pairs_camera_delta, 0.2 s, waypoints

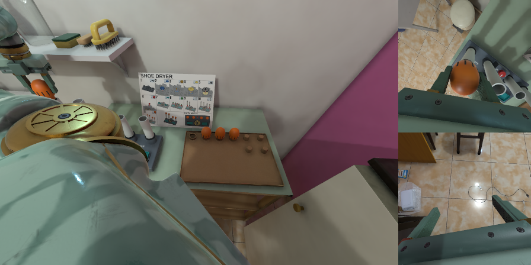R 95 1025 267, -4 97 22, -97 1 -23, 110. L -593 -163 525, -14 68 72, 94 -13 31, 52. Base. Head 50 49. Camera 1392, 0 -66 -75

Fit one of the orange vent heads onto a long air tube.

R: position x=+0 y=+0 z=+0 | L: position x=+1 y=+3 z=+3 grip=-10 | base forward=+0 left=+0 turn_left=+0.0
